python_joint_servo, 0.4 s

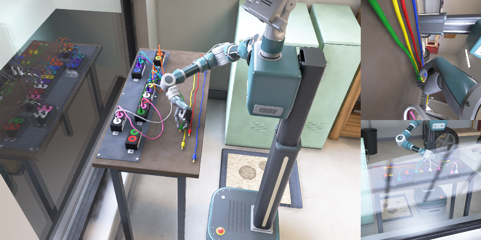R joints 37 46 -60 94 116 -82 -157, 375 -49 15, 8 76 -64, -99 13 3, 0, tips 13 38 122, 19 60 125, 6 45 63, -10 43 56, -22 42 51. Torso joints 742. Base. Camera 197 1061 1120, 12 -72 -69, -99 -16 0
arm.servo_j([0.641, 0.797, -1.042, 1.645, 2.016, -1.437, -2.747])
arm.gripper.move(0.000)
arm.move_thumb(0.013, 0.038, 0.122)
arm.move_index(0.019, 0.060, 0.125)
arm.move_middle(0.006, 0.045, 0.063)
arm.move_ring(-0.010, 0.043, 0.056)
arm.move_little(-0.022, 0.042, 0.051)
torso.move(0.742)
base.move(0.000, 0.000, 0.000)

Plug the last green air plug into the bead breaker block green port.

arm.servo_j([0.673, 0.829, -1.050, 1.707, 2.042, -1.422, -2.692])
arm.move_thumb(0.017, 0.057, 0.115)
arm.move_index(0.020, 0.037, 0.115)
arm.move_ring(-0.010, 0.044, 0.055)
arm.move_little(-0.021, 0.042, 0.051)
torso.move(0.740)
